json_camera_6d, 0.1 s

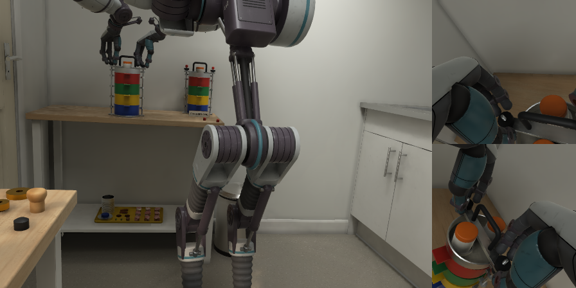R -352 -392 1711, -16 97 16, -75 -23 62, 29, tips 21 33 153, 33 83 155, 9 82 154. L -497 -398 1678, -5 95 30, 75 23 -62, 28, tips 22 -34 153, 34 -82 154, 9 -83 155. Base. Camera 1023, 7 -98 -20
{"right": {"position": [-0.352, -0.392, 1.711], "rotation": [-0.638, 0.021, -0.770, -0.752, -0.231, 0.617], "gripper": 0.029, "thumb": [0.021, 0.033, 0.153], "index": [0.033, 0.083, 0.155], "middle": [0.009, 0.082, 0.154]}, "left": {"position": [-0.497, -0.398, 1.678], "rotation": [0.657, -0.196, 0.728, 0.753, 0.231, -0.617], "gripper": 0.028, "thumb": [0.022, -0.034, 0.153], "index": [0.034, -0.082, 0.154], "middle": [0.009, -0.083, 0.155]}, "base": [0.000, 0.000, 0.000]}

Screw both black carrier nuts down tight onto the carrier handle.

{"right": {"position": [-0.353, -0.391, 1.710], "rotation": [-0.633, 0.017, -0.774, -0.755, -0.232, 0.613], "gripper": 0.029, "thumb": [0.021, 0.034, 0.154], "index": [0.033, 0.083, 0.155], "middle": [0.009, 0.082, 0.154]}, "left": {"position": [-0.498, -0.397, 1.677], "rotation": [0.643, -0.188, 0.742, 0.764, 0.227, -0.604], "gripper": 0.028, "thumb": [0.021, -0.034, 0.153], "index": [0.034, -0.083, 0.154], "middle": [0.009, -0.083, 0.154]}, "base": [0.000, 0.000, 0.000]}
